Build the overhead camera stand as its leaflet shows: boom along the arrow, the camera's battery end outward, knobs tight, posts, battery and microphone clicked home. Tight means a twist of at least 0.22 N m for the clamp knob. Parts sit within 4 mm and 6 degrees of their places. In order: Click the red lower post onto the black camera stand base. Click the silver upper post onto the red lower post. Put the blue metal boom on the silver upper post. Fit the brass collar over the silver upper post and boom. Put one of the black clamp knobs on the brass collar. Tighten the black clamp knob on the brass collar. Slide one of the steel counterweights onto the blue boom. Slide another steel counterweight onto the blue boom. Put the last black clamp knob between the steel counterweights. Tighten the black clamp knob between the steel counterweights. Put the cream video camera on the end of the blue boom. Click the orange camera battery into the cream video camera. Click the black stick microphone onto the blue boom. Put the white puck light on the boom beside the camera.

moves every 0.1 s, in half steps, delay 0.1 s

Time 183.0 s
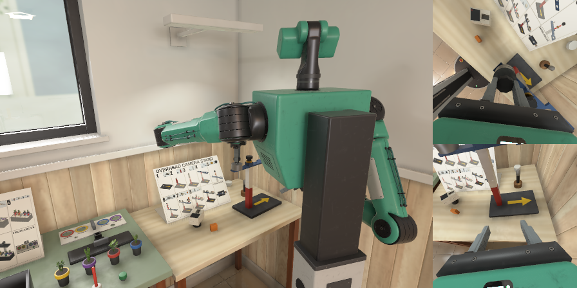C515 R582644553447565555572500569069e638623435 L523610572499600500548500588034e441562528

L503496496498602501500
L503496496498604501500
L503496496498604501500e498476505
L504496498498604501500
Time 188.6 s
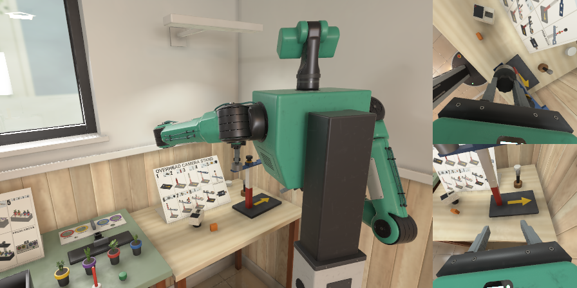C515 R582644553447565555572500569069e638623435 L523610572499600500534500594034e441562528

L501498497498608501500
L501498497498608501500
L501498497498608501500
L504498498498608501500
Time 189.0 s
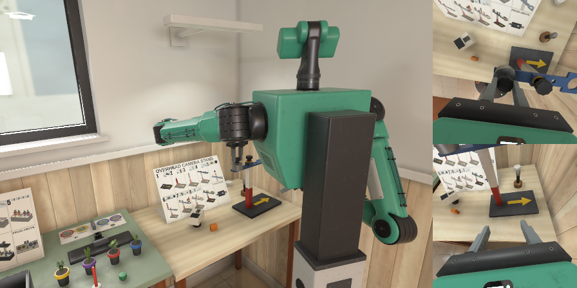C515 R582644553447565555572500569069e638623435 L523610572500600501587500550034e441560528

L504498498498606501500
L502498499499606503500e501480506
L504498498499608503500
L504498498499608503500
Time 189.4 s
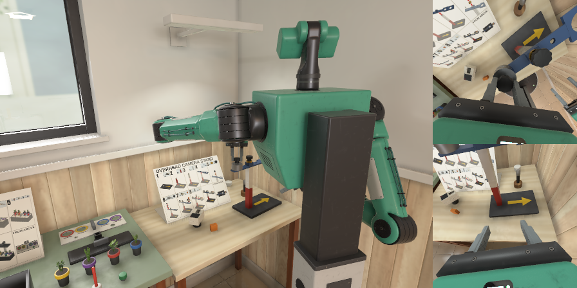C515 R582644553447565555572500569069e638623435 L523610572500600500593500463034e440556528

L504498498499608503500
L504498498501608502500
L504498498500608500500
L504498498500608500500
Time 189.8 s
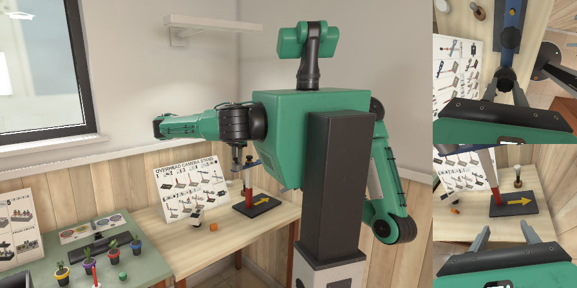C515 R582644553447565555572500569069e638623435 L523610572499600500547500412034e440554529

L505498497500608500500e503482505
L505498497498608501500
L505498497498608501500
L505498497498608501500
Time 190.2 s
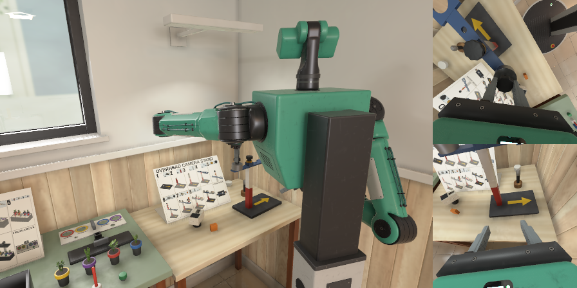C515 R582644553447565555572500569069e638623435 L523610572499600500468500405034e440551529

L505498497498608501500
L504498495498608501500
L504498495498608501500
L504498495498606501500
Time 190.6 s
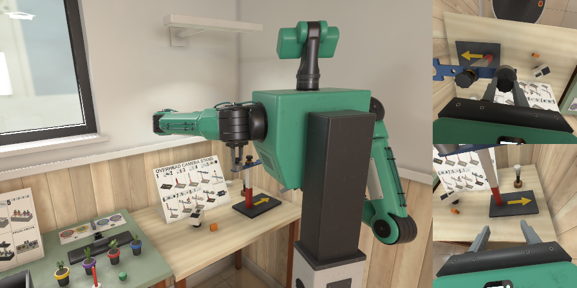C515 R582644553447565555572500569069e638623435 L523610572500600501410500457034e440549529

L504498495498606501500e505484506
L503498496499608503500
L503498496499602503500
L503498496499564503500
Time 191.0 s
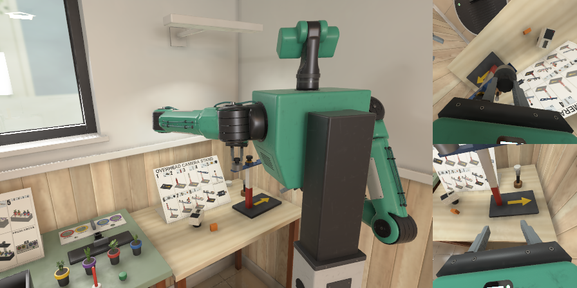C515 R582644553447565555572500569069e638623435 L523610572500600501406500535034e440547530

hold
hold
hold
L503498496501456502512
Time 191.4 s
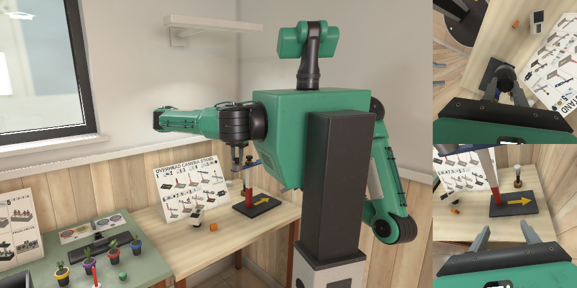C515 R582644553447565555572500569069e638623435 L523610572500600500420500560034e440546530

L503498496501410502500
L501498497501394502500
L502500499500392500500
L500500500500392500500e500504500
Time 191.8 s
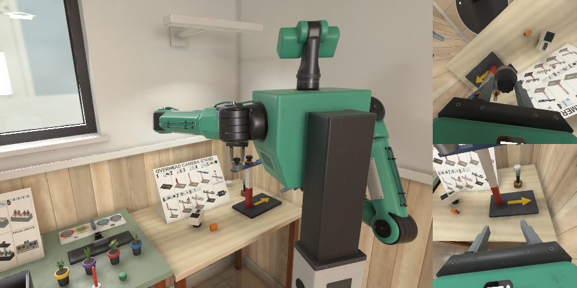C515 R582644553447565555572500569069e638623435 L523610572499600500401499512046e440548530

L500498500503394501500
L501496497503394501500
L503498496502392499500
L502500499502392499500
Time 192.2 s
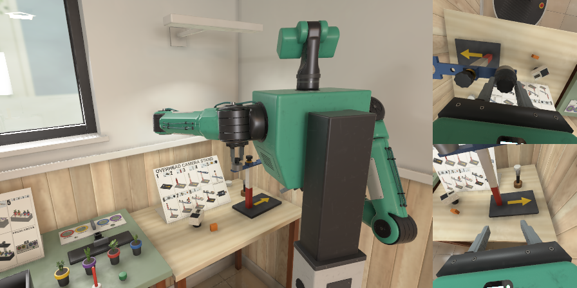C515 R582644553447565555572500569069e638623435 L523610572499600501423500437046e440549530

L502500499500392500500
L501498497500394500500
L501498497502394499500
L501498497502392499500e502506499
